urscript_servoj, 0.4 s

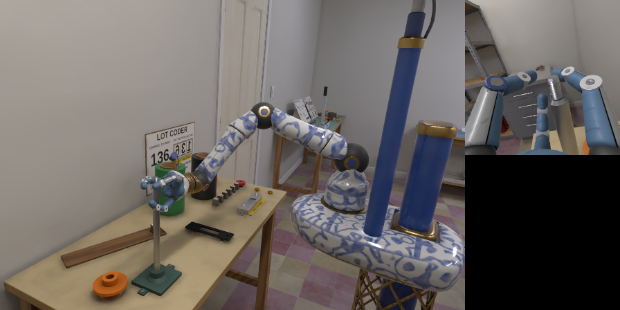R joints -15 64 30 87 102 68 -21, 456 540 319, -12 97 22, 67 25 -70, 33, tips 0 -18 146, 19 11 146, -29 17 146. Torso joints 586. Base. Camera -125 1082 651, 50 -82 -28, -84 -54 6
servoj([-0.2536, 1.1089, 0.5288, 1.5135, 1.7725, 1.1845, -0.3656])
rq_move(195)
set_thumb([0.000, -0.018, 0.146])
set_index([0.019, 0.011, 0.146])
set_middle([-0.029, 0.017, 0.146])
set_torso([0.586])
set_base([0.000, 0.000, 0.0000])

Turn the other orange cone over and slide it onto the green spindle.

servoj([-0.2555, 1.1219, 0.5261, 1.5091, 1.7700, 1.1867, -0.3730])
rq_move(196)
set_index([0.019, 0.011, 0.147])
set_middle([-0.029, 0.018, 0.146])
